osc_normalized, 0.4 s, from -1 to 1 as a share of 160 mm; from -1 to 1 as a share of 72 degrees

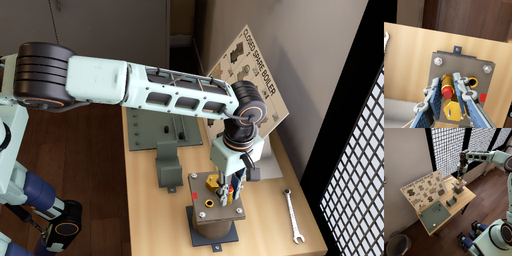R 623 -146 946, 0 0 -100, -87 -50 0, 22. Base. Camera 458 -718 1735, 8 71 -70, 100 -7 5

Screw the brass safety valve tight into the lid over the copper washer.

[0.002, -0.002, 0.000, -0.005, -0.004, -0.600, 1.00, 0.000, 0.000, 0.000]
